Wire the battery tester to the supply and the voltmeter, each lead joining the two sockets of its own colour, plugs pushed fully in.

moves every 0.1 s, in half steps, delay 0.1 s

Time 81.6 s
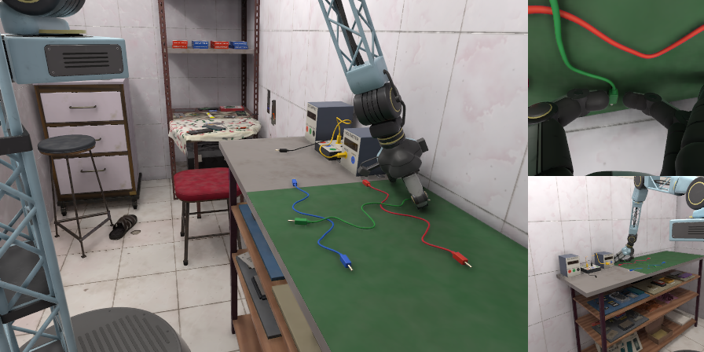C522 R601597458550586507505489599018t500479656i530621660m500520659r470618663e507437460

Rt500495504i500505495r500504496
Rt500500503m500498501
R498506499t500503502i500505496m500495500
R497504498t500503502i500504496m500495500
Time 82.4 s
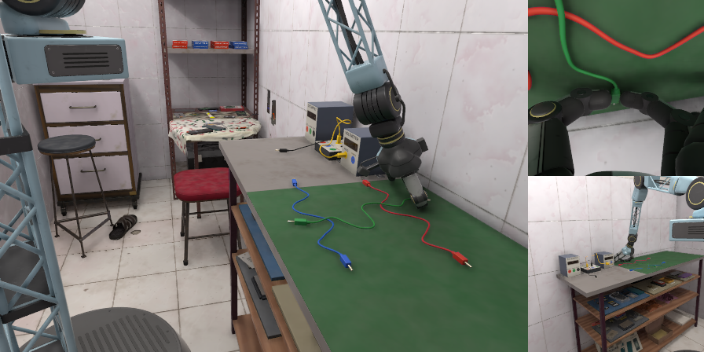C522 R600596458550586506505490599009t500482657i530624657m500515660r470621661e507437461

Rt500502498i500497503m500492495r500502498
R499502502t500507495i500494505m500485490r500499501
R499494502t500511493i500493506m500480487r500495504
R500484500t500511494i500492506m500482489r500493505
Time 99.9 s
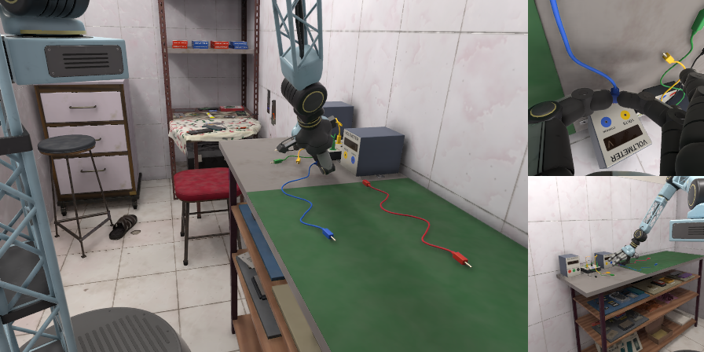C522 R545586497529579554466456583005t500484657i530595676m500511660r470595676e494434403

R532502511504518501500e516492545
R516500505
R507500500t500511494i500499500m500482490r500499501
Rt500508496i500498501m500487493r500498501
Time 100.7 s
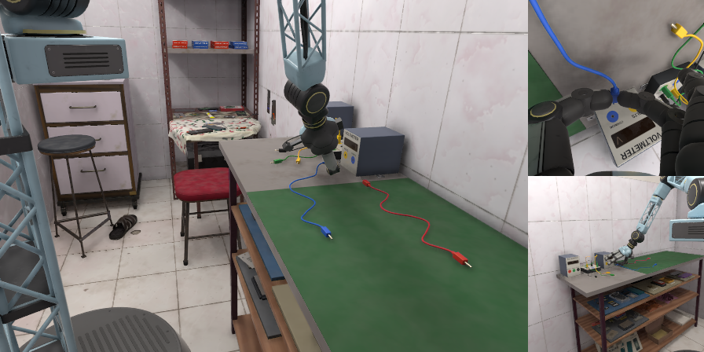C522 R551587500535578553476453585005t500483657i530593677m500512660r470593677e498433413

Ri500513493r500513493
Ri500513492r500513493
Ri500512492r500512492
Rt500506497i500512491r500512492
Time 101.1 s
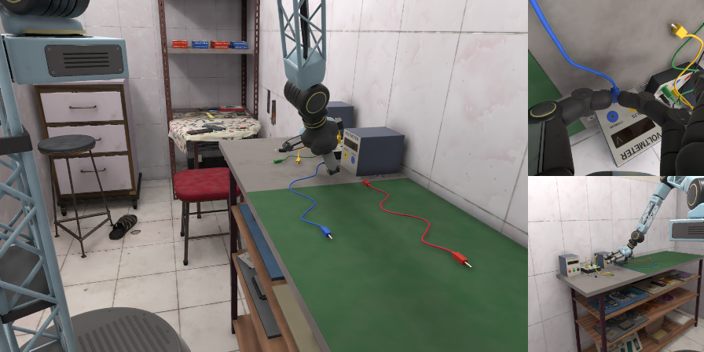C522 R551587500535578553476453585005t500483657i530610668m500512660r470610668e498433413

Ri500512491r500511491
Rr500508494
hold
hold
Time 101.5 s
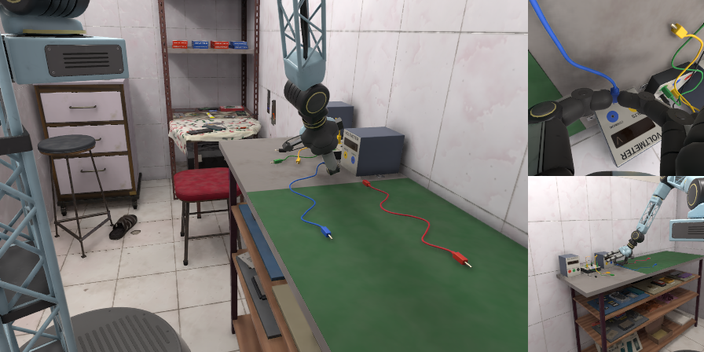C522 R551587500535578553476453585005t500483657i530623658m500512660r470623658e498433413

Ri500503497r500504497
hold
Ri500502498
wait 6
R506498502
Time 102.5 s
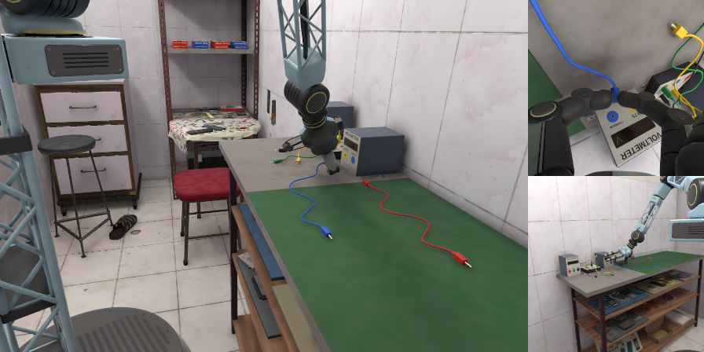C522 R551587500535578553476453585005t500483657i530626655m500512660r470627655e498433413

R515498504
R528496506
R538494506
R538494506
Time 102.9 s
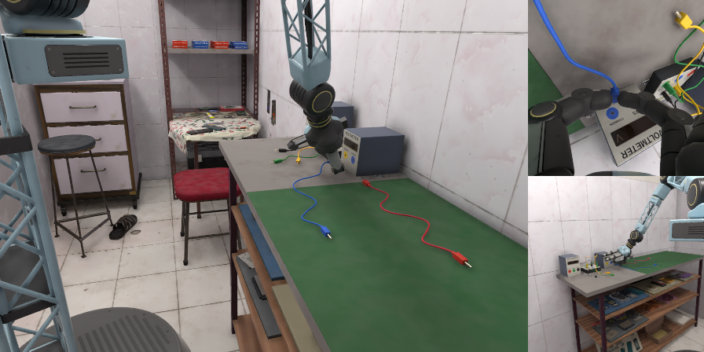C522 R555586501534578553476453585005t500483657i530626655m500512660r470627655e498434413

R531496506501500498500
R524498505
R519500504
R514500505
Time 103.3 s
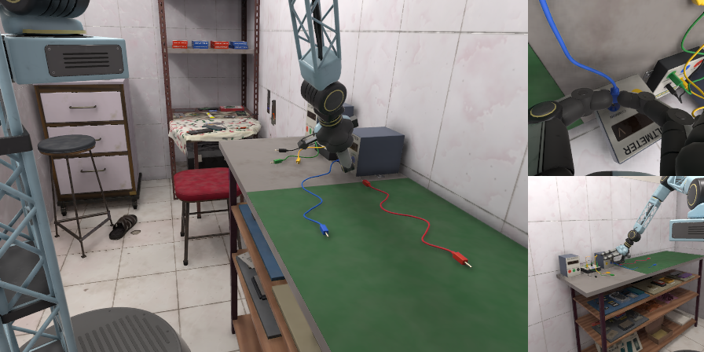C522 R562586502535577553475453585005t500483657i530626655m500512660r470627655e499437411

R508500503
hold
hold
hold
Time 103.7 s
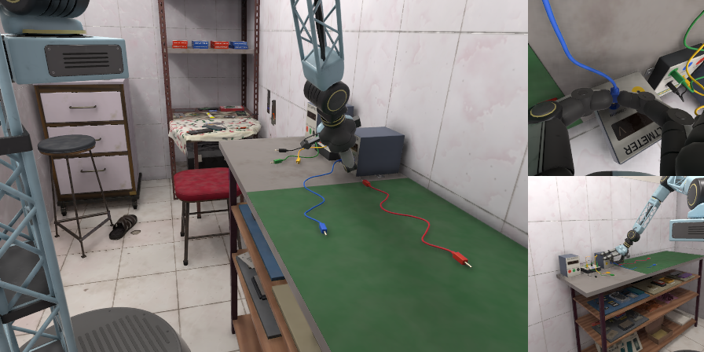C522 R563586502535577553475453585005t500483657i530626655m500512660r470627655e499438411

hold
R508500503
R512500504
R514502505
R512506504
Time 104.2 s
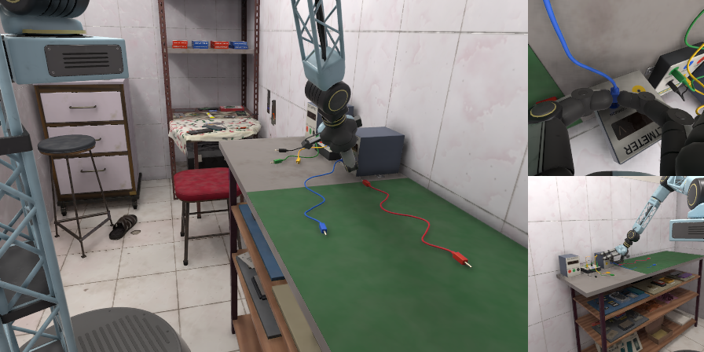C522 R564586503535577553475453585005t500483657i530626655m500512660r470627655e500438411

R509502504
R511496506
R512500507
R510506507
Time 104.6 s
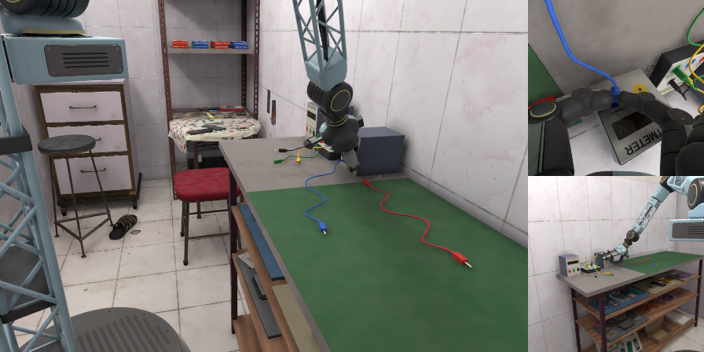C522 R566585503535577553476453585005t500483657i530626655m500511660r470627655e500439412

R506506505
R510504503
R512504504
R511506506
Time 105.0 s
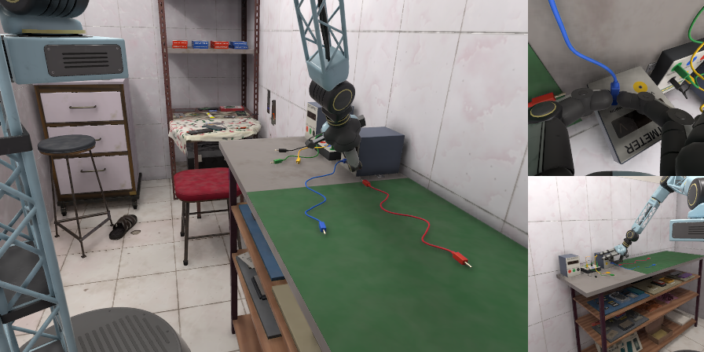C522 R567585503535577553475453585005t500483657i530626655m500511659r470627655e500439411

R508506506
hold
hold
R508508506
R510510507
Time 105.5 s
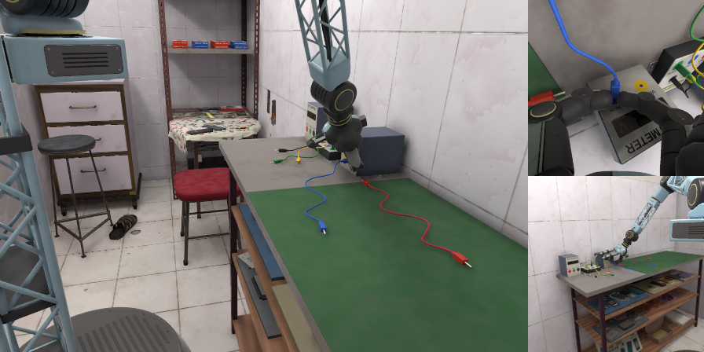C522 R567585504535577553475453585005t500483657i530626655m500511659r470627655e500440411

R511504506
R511500506
R512500504
R513500502
R514502505
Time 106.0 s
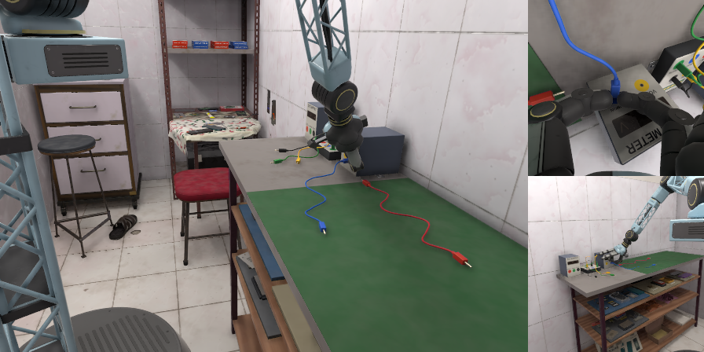C522 R568586504535577553476453585005t500483657i530626655m500511659r470627655e500440411

R512504507
hold
hold
R515500504
R516498502
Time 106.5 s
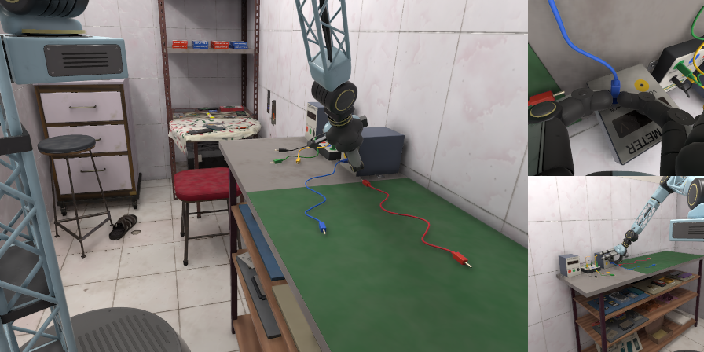C522 R568586504535577553476453585005t500483657i530626655m500512659r470627655e500440412

R518494503
R519494504
R518498506
R517502508t500505498
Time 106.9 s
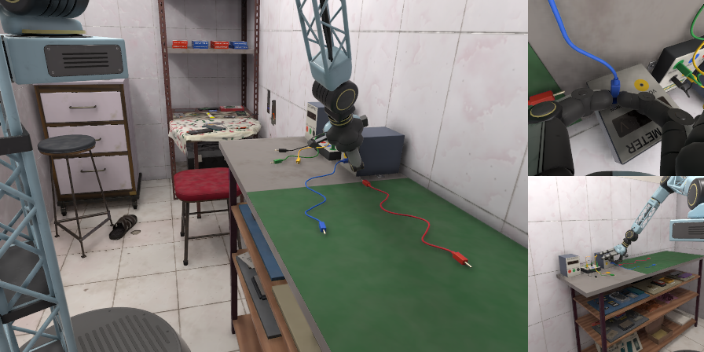C522 R568585504535577553476453585005t500483657i530626655m500511659r470627655e500440411

hold
hold
R517506508
R517510510
R516512512t500504499
